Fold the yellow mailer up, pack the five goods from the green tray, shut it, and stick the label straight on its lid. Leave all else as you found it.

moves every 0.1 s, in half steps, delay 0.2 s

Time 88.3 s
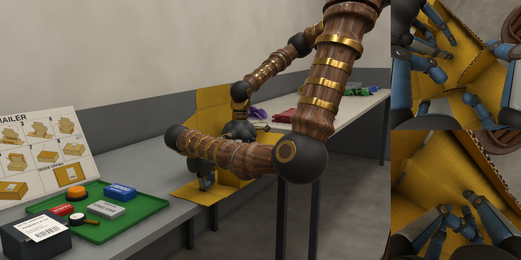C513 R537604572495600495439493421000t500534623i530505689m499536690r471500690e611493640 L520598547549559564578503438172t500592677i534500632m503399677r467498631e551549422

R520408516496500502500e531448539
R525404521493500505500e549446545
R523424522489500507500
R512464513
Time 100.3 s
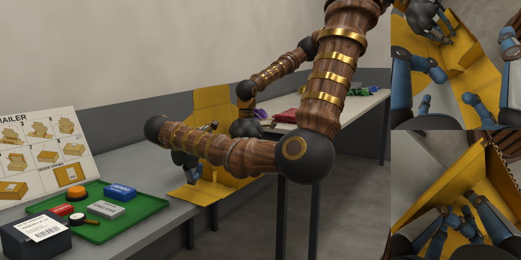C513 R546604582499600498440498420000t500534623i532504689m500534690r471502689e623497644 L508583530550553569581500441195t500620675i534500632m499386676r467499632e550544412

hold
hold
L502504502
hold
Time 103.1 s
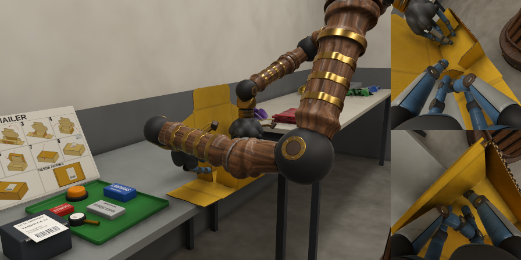C513 R546604582499600498440498420000t500534624i532504689m500534690r471502689e623497644 L509584531550553569581500441000t500473650i532495690m499466690r468497690e550545412

L497504478498496496500t500495483
L489510443492486487500
L483514419488478481500t500496487e529488452
L482516412488476479500t500497487e508464427
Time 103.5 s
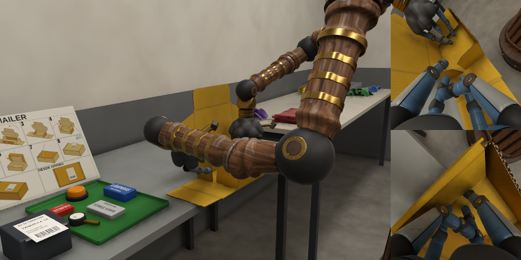C513 R546604582499600498440498420000t500534623i532504689m500534690r471502689e623497644 L508584529550553569582498442000t500469637i532495690m499463691r468497690e551545411

L480518412488478479500e485440407
L480518414488478479500e475428404
L482516414488478479500e475422410
L482518414488478481500t500497494e474418418
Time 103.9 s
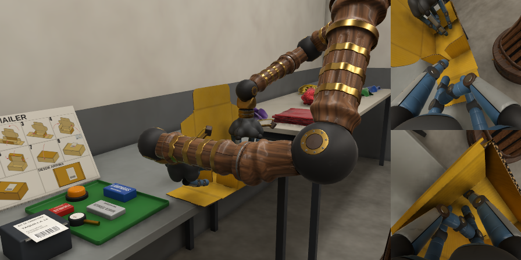C513 R546604582499600498440498420000t500534623i532504689m500534690r471502689e623497644 L504588510545552573589481458000t500468628i532495690m499463691r468497690e553537396

L485528419488478481500t500497496e474420433
L492546428488476479500t500497495e472430449
L498564444488476479500t500498494e472448469
L504576461488478481500e489484491
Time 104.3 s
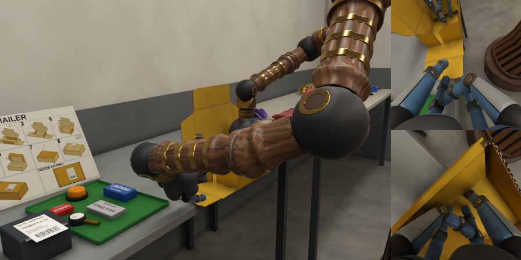C513 R546604582499600498440498420000t500534624i532504689m500534690r471502689e623497644 L500592491540553575590464477000t500468628i532495690m499463691r468497690e548519378

L509584473488480481500t500498494e507514509
L514588480488480483500e514528518
L516584496491486489500e513534525
L522576518496494496500t500498497e508538531
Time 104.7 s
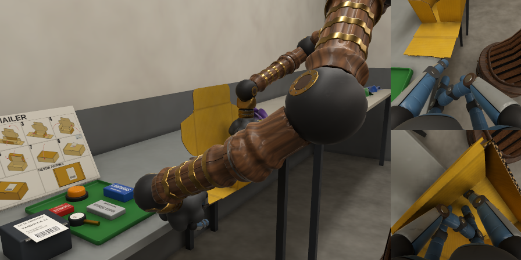C513 R546604582499600498440498420000t500534623i532504689m500534690r471502689e623497644 L500609482536553577585448497000t500468627i532495690m499463691r468497690e545515375

L525556539t500498495
L524528554
L520510550
L512502537
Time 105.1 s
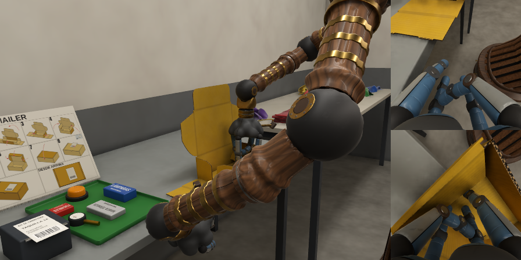C513 R546604582499600498440498420000t500534624i532504689m500534690r471502689e623497644 L504625485533554577582443504000t500468628i532495690m499463691r468497690e547523382

L506480519
L501448506e493468471
L498426498502504504500t500498497
L500420502509510507500t500498496
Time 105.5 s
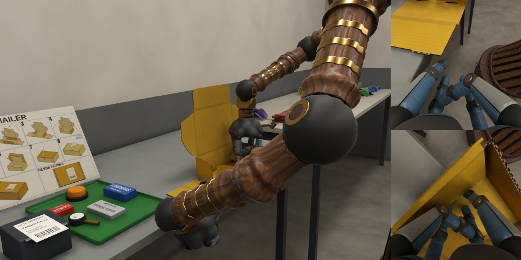C513 R546604582499600498440498420000t500534623i532504689m500534690r471502689e623497644 L507624493533555577583444504000t500468627i532495690m499463691r468497690e547525384

L498424514520520516500t500498494
L489432529530536529500
L483438544537550544500e470516534
L480442557545558557500e459520545
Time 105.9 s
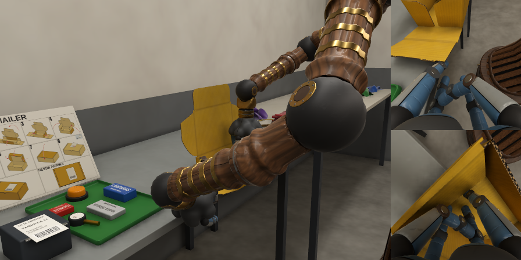C513 R546604582499600498440498420000t500534624i532504689m500534690r471502689e623497644 L507607494535552578587450494000t500468627i531494689m499463691r468497690e546518377

L482444569550560563500e458524553
L487448576550560565500t500498497e457526561
L493450577548556569500t500498496e458518557
L501450578547552571500e465510546
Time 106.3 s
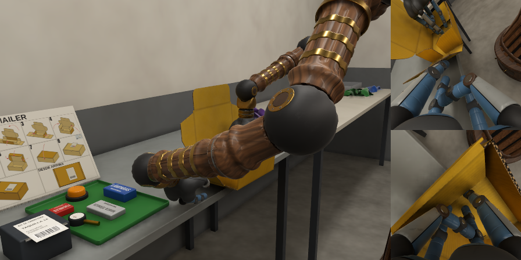C513 R546604582499600498440498420000t500534623i532504689m500534690r471502690e623497644 L503593506548544576585497447000t500468626i530495689m499463691r468497690e538522387

L511454573543550572500e470506536
L518462566534548571500t500498495e473500525
L523472558528544569500e474494519
L528482551526544565500e478492515
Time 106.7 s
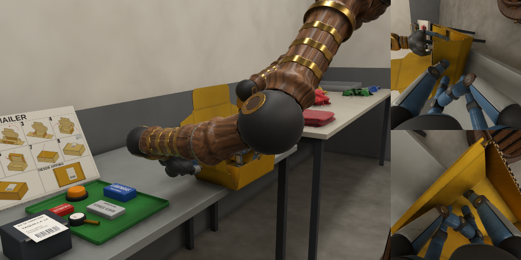C513 R546604582499600498440498420000t500534624i532504689m500534690r471502689e623497644 L503583522555547569541557429000t500468627i530495689m499463691r468497690e530524397

L529486545521542560500t500498497e474488515
L524486535515540557500t500498496
L524488531503532546500
L526492531492518531500
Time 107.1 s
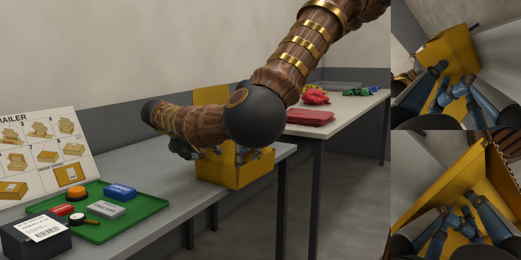C513 R546604582499600498440498420000t500534624i532504689m500534690r471502689e623497644 L508578534551561561482576438000t500468627i532495690m499463691r468497690e523522401

L528496533483506524500
L530498533476500523500
L528502531472500521500
L528508531470500522500t500498497
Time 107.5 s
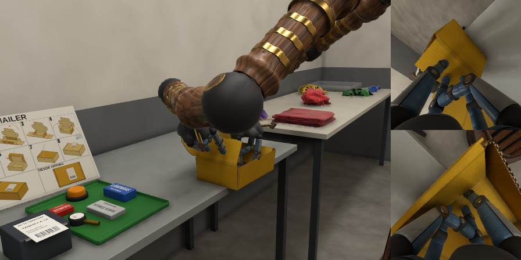C513 R546604582499600498440498420000t500534623i532504689m500534690r471502689e623497644 L513577540541577550451564441000t500468626i532495690m499464691r468497690e514516406

L526514531471498526500t500498496e451484582
L526520529467498528500e469508598
L526526529463498528500e471508616
L524528529467498526500
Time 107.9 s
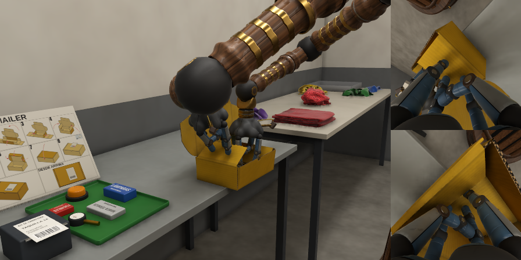C513 R546604582499600498440498420000t500534624i532504689m500534690r471502689e623497644 L518578546525592531441540430000t500468627i532495690m499464691r468497690e502511421

L521528524476498521500
L516532516484500514500
L511536509485500512500t500498498
L506538503485498510500t500498496
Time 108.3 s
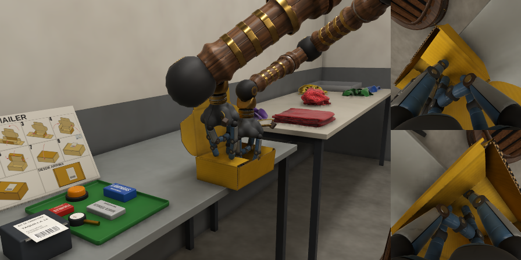C513 R546604582499600498440498420000t500534623i532504689m500534690r471502689e623497644 L522584552507599510437512423000t500467626i532495690m499463691r470498689e496511443

L502536498487498510500
L495536495487500510500
L493534491485500510500
R508514503502504500500 L491528489487498510500
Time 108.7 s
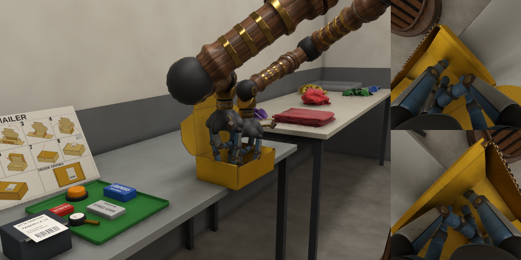C513 R546604582499600498440498420000t500534624i532505689m500535690r471502689e623497644 L523591553498600500437499423000t500467626i532495690m499462691r470496689e496512453

R517496508504506500500 L493520489
R524482513509506495500 L495512489495500505500t500498498
R522472518515504490500r498498500 L495506491493500505500t500499497
R521476522518502486500t500501497r497498501 L493506489495500505500t500498495
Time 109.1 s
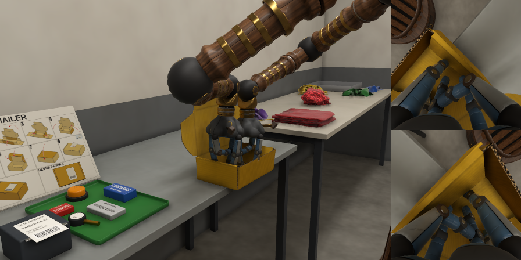C513 R547604583499600499438499421000t500534623i531506689m499536690r470504690e624497644 L521597551493599491437489423000t500467626i532495690m499462691r470495689e496512458

R521486524520500484500t500501495 L490510485495500505500
R521494524518500484500t500501497r495498501e461478492 L486510480495500505500
R523498526513502488500t500500499 L481506474495498505500
R523500526509502493500 L479504472495498505500
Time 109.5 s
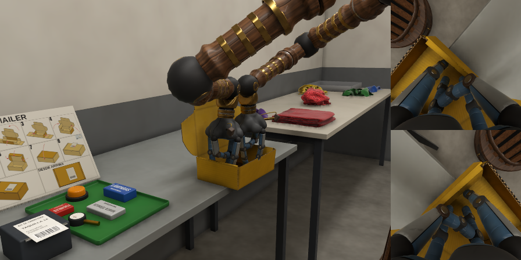C513 R552599588508599511437514423000t500534623i532505689m499536690r472505689e619493645 L519598548489599487437483424000t500467626i532493689m499462691r469494689e496511460

R523504526507500493500t500501500 L479508472493500507500t500498498
R523506527507500493500t500501499 L479510472493500507500t500499497
R524504529 L476510471
R524504529t500501497 L477510473
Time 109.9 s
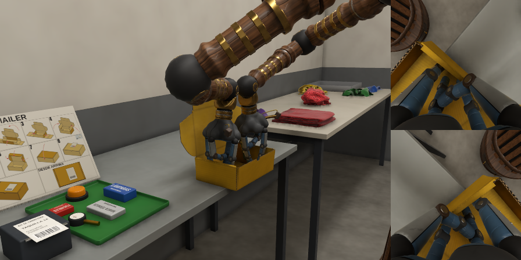C513 R556598592514598517438522424000t500533623i532518688m499536690r471517688e617490645 L516598544487598485438480425000t500467626i531483688m499462691r469483688e495510458

L481508478494498503500t500498495
Lt500497493
Rt500500499r499479502 Lt500496495
Rt500501501 Lt500498498
